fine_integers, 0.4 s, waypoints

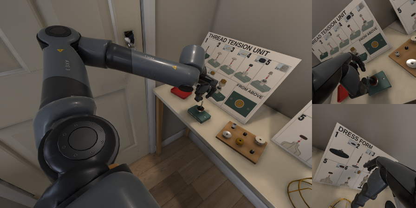R 593 -162 227, 0 0 -100, 88 -48 0, 96, tips 17 -13 122, 29 106 123, 6 107 125, -18 107 121. L 550 262 98, -1 -1 -100, -100 4 1, 8, tips 17 -29 107, 26 -64 109, 6 -44 75, -13 -40 67. Camera 106 62 470, 49 55 -67, 75 -66 0
59279,-16198,22729,-27024,-15957,-50,9600,1684,-1268,12194,2905,10595,12350,560,10699,12462,-1797,10678,12109,54968,26209,9797,21642,-22531,63,849,1749,-2898,10721,2552,-6409,10897,560,-4385,7451,-1310,-4022,6691

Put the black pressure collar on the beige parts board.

59260,-16183,22745,-27022,-15966,-54,9600,1682,-1267,12195,2905,10593,12351,560,10697,12462,-1797,10676,12109,54891,26232,4609,21646,-22528,62,831,1740,-2891,10720,2541,-6370,10912,560,-4387,7455,-1312,-4022,6703
